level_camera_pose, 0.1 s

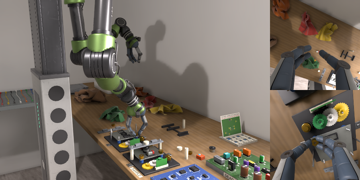R -3 488 1222, -1 100 0, -98 -1 -19, 9, tips 0 -16 145, 12 11 146, -12 10 147. L 4 189 1677, 22 96 17, 70 -3 -71, 20, tips 0 20 146, 12 -18 147, -12 -18 147. Base. Camera 1330, 0 22 98, 100 2 0
R499622555499600500402499481009t500500500i500500500m500500500 L501547669522596517570497429020t500500500i500500500m500500500 B500500500

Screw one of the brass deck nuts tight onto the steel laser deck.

R500622555500600500408500539000t500508497i500495498m500491496
